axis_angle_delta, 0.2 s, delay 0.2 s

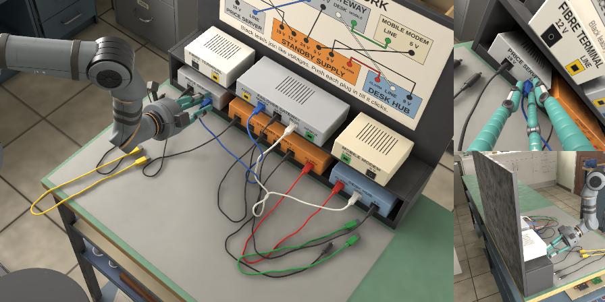R 677 -178 57, 93 -2 -37, 37 -1 93, 28. Base. Camera -145 -877 1257, 49 36 -80, 63 -77 4

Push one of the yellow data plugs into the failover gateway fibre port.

position: -4.1 0.0 1.2; rotation: 0.05 -0.68 -0.73 0.1; gripper: 2.8
base: 0.0 0.0 0.0
